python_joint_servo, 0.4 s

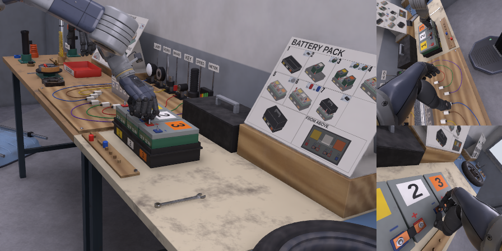R joints 30 63 -109 87 34 -95 132, 476 -183 101, 0 0 -100, 47 -88 0, 4, tips 15 33 106, 18 59 107, 6 45 63, -10 42 56, -22 42 51. L joints 68 67 -79 99 85 -88 -47, 420 271 251, -7 25 -97, -25 93 26, 85, tips 15 3 124, 21 -97 125, 4 -97 125, -12 -98 122, -27 -94 107. Torso joints 685. Base. Camera -91 -1344 534, 50 80 -32, 86 -51 6
right.servo_j([0.520, 1.106, -1.906, 1.514, 0.599, -1.666, 2.301])
right.gripper.move(0.004)
right.move_thumb(0.015, 0.033, 0.106)
right.move_index(0.018, 0.059, 0.107)
right.move_middle(0.006, 0.045, 0.063)
right.move_ring(-0.010, 0.042, 0.056)
right.move_little(-0.022, 0.042, 0.051)
left.servo_j([1.187, 1.176, -1.385, 1.727, 1.483, -1.541, -0.824])
left.gripper.move(0.085)
left.move_thumb(0.015, 0.003, 0.124)
left.move_index(0.021, -0.097, 0.125)
left.move_middle(0.004, -0.097, 0.125)
left.move_ring(-0.012, -0.098, 0.122)
left.move_little(-0.027, -0.094, 0.107)
torso.move(0.685)
base.move(0.000, 0.000, 0.000)

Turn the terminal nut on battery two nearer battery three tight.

right.servo_j([0.647, 1.220, -2.086, 1.675, 0.493, -1.379, 2.054])
right.gripper.move(0.006)
right.move_thumb(0.015, 0.032, 0.106)
right.move_index(0.017, 0.064, 0.109)
right.move_ring(-0.010, 0.041, 0.056)
left.servo_j([1.188, 1.176, -1.384, 1.729, 1.484, -1.541, -0.822])
left.move_little(-0.028, -0.097, 0.106)
